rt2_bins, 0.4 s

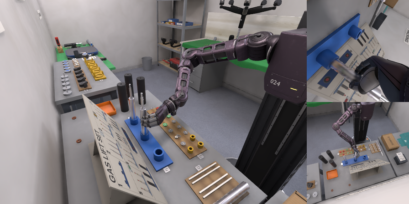R 579 -261 113, 86 -47 -22, 47 88 -6, 21, tips 14 21 105, 19 54 106, 4 54 106, -10 53 102, -22 53 92. Base. Camera 775 243 561, -37 -76 -54, -89 45 -2

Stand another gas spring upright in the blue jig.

0 128 127 118 128 128 128 229 130 103 138 129 142 133 128 135 131 128 133 129 128 130 128 128 128 128
